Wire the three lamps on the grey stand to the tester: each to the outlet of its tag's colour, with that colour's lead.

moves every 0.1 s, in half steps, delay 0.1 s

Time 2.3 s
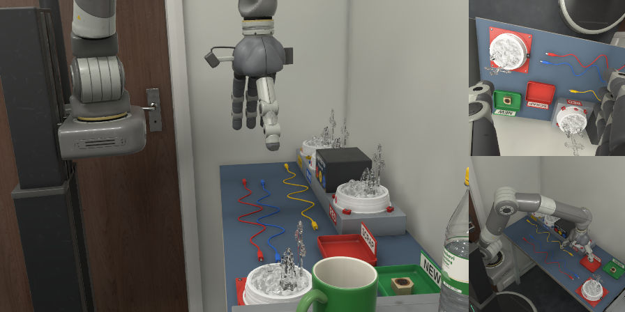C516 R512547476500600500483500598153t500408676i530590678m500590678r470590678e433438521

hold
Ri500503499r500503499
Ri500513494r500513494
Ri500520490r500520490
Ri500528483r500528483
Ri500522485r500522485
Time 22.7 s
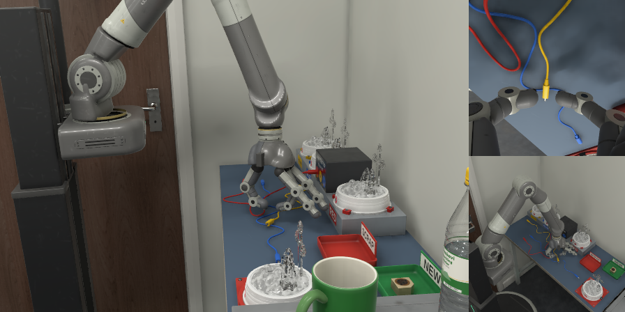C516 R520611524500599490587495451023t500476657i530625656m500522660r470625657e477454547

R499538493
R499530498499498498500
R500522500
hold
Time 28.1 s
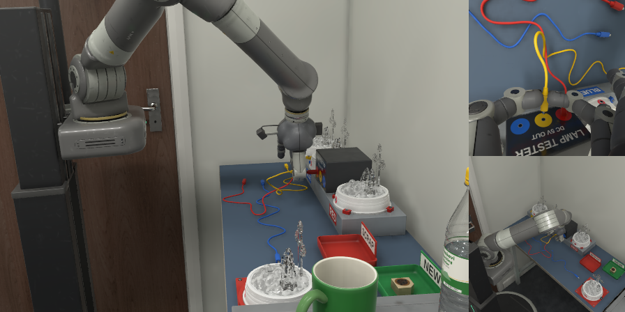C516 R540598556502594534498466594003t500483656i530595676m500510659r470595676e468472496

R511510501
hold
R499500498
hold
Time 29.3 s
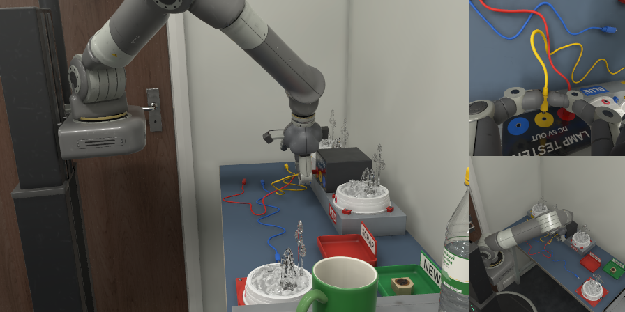C516 R543600556502594534496466594003t500483656i530625656m500510659r470626655e472476496

hold
hold
R513500502502498499500
R524502503
R521506503500498500500
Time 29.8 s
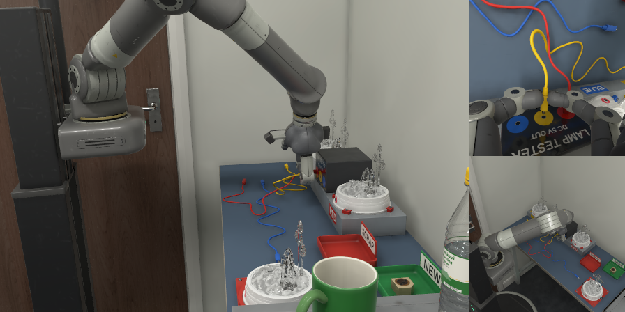C516 R545600557502594535495466594003t500483656i530626655m500510659r470626655e473477496

R514508504
R508506503
R507506502
R507504502
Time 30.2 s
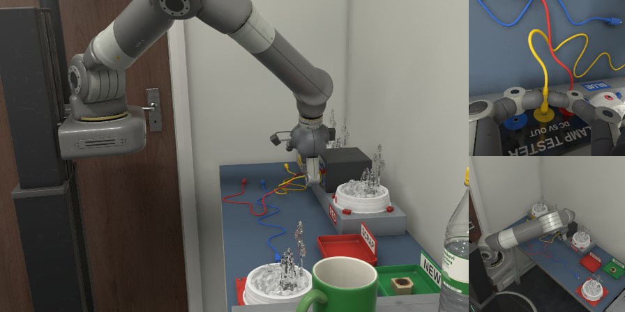C516 R548602557502594534495466594003t500483656i530626655m500510659r470626655e475479497

R507500502
R510498502
R516498500
R520498498
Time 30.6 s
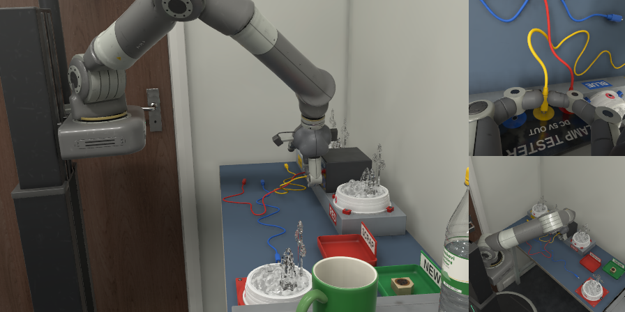C516 R549602558502594534495466594003t500484656i530626655m500510659r470626655e476480497

R521498500
R521498500
hold
hold
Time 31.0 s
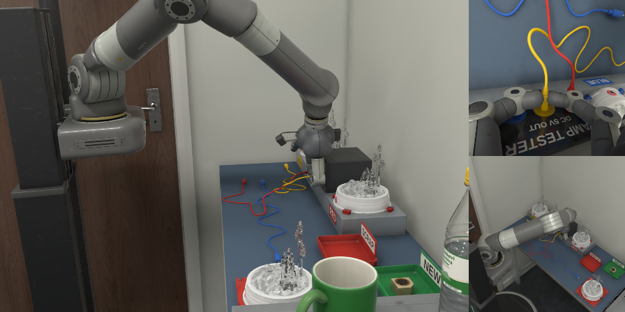C516 R551602558501594535495466594003t500484656i530626655m500510659r470626655e477481498

hold
R507498499
R504498499
R502498499e498502494
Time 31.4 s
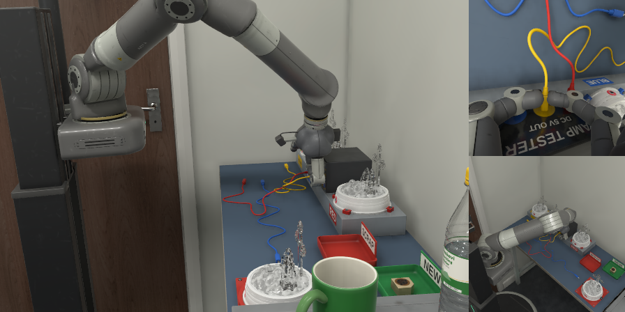C516 R551602558502594534495466594003t500484656i530626655m500510659r470626655e477481498

R499498498
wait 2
Rt500510494m500482489
Rt500500499m500499500
Rt500498500m500501500
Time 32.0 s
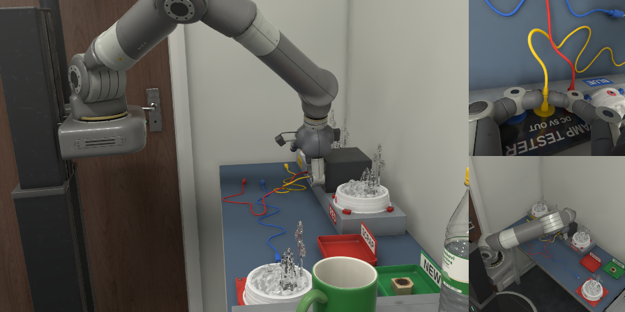C516 R551602558502594534495466594004t500483657i530626655m500510660r470626655e477481497

Rt500498500m500502500
Rt500497500m500502499
Rt500492501m500509499
Rt500492501i500499501m500511500r500499501
Rt500496501m500508500
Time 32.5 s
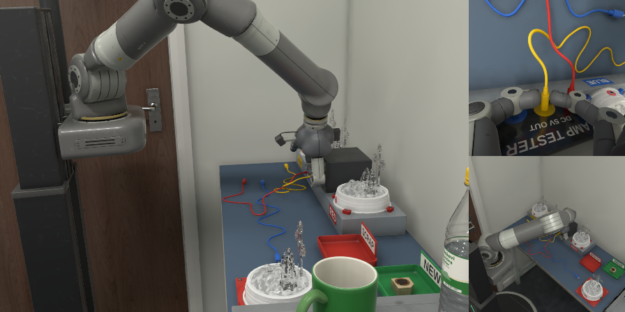C516 R551602557502594534495466594013t500479657i530626655m500515660r470626655e477481497

Rt500500501m500503500
Ri500500501r500499501
Ri500500501
Rt500501500
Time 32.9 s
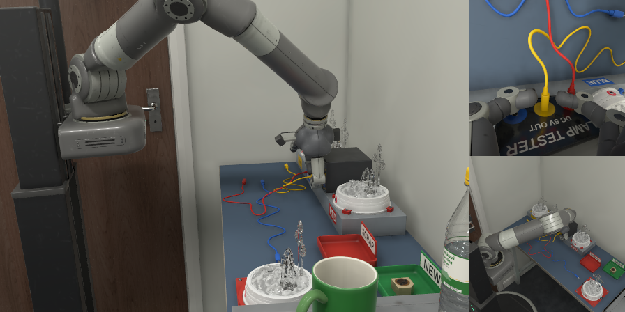C516 R550602557502594534495466594024t500475658i530626656m500522660r470625656e477481497

hold
hold
R497490497
R489474491
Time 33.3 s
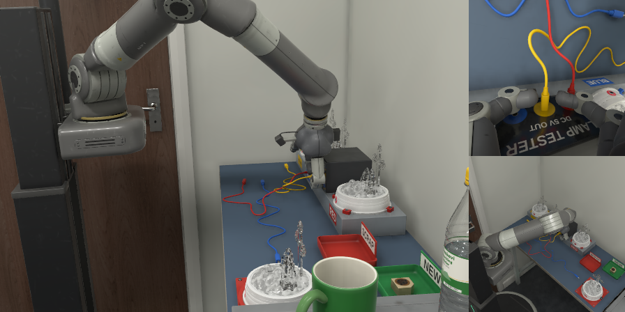C516 R550602557502594534495466594023t500476658i530625657m500522660r470625657e477481497

R474460486500502500500
R456454483500504500500
R452460470497512500500
R461476447494522500500
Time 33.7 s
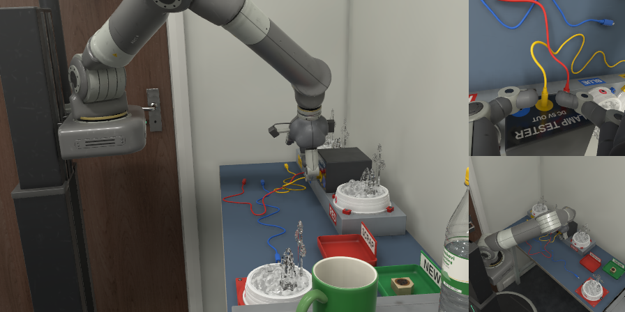C516 R545594555503594534496466594023t500476658i530625657m500522660r470625657e469474495

R472490432493530501500
R475498426493532501500
R478500426493534501500
R478500426490534501500
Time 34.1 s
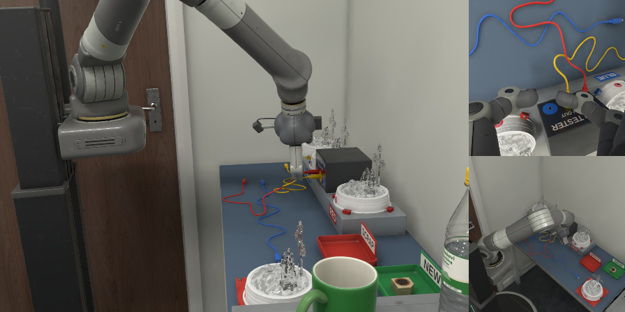C516 R538591541510595528516471594023t500476658i530625657m500522660r470625657e458464495

R478502426490532501500
R479504428491532502500
R478508426493534504500e481484509
R479512428493534504500e487488509
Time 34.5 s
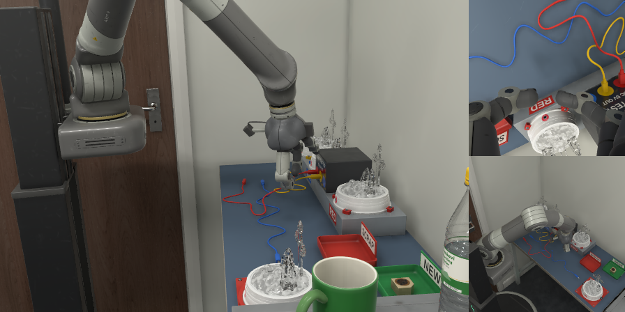C516 R533592524515597519540477589023t500476658i530625657m500522660r470625657e451458498

R478516426490532504500e494490511
R479518425490532504500
R478520426491534505500
R479522425491532505500
